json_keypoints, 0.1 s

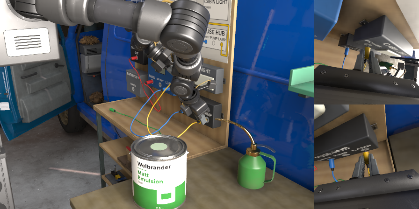R 578 -289 944, 56 20 -80, 1 -97 -24, 12. L 582 -159 1073, 56 -47 -69, 0 -83 56, 12. Base. Camera -138 -1157 1387, 49 81 -33, 85 -52 -1
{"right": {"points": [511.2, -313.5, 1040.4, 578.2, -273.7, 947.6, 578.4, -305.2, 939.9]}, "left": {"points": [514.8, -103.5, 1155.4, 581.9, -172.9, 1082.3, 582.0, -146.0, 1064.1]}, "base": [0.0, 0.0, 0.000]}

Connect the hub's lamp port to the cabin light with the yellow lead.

{"right": {"points": [535.4, -311.6, 1036.6, 606.1, -278.6, 944.8, 606.2, -298.2, 940.1]}, "left": {"points": [538.9, -104.2, 1151.1, 609.8, -166.9, 1076.6, 609.8, -150.4, 1065.3]}, "base": [-0.4, 0.0, -0.001]}
